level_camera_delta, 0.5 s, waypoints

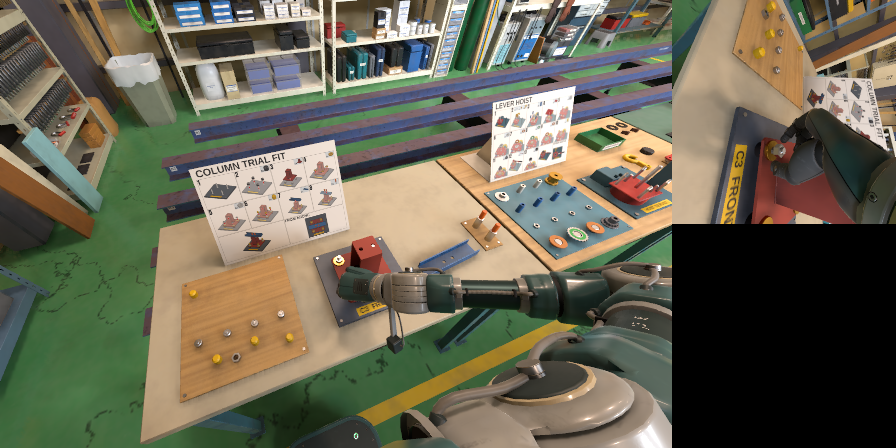R 47 633 312, 6 88 46, -99 0 13, 19, tips 15 23 125, 16 71 125, 7 43 67, -10 40 60, -21 40 55. Base. Head -20 49. Camera 1557, 0 76 65, 100 0 0

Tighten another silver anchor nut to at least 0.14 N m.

R511502486500500500501t500500500i499500500m500500506r500500504l500500504 B500500500
